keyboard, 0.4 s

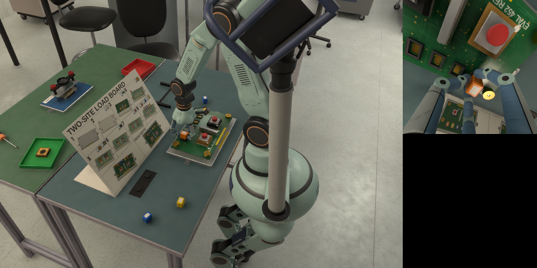R -62 937 995, 0 100 0, -38 0 -93, 14, tips 0 -6 145, 19 6 144, -18 6 144. Base. Camera 987, 0 68 73, 100 -1 0

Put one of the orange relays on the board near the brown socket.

> d1 r5 w1 z9 thumb 0 -23 10 index 27 12 12 middle -26 12 11
